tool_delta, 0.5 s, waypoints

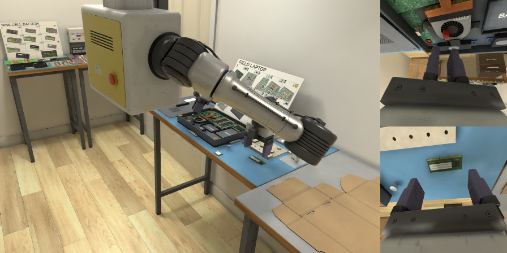R 277 565 991, 0 100 0, 62 0 -78, 79. L 50 544 1315, -42 91 -6, 13 0 -99, 17. Base. Camera 624, 1 44 90, 100 -3 0

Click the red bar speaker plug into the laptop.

R500503514500500505500 L499500501500501499500 B500500500
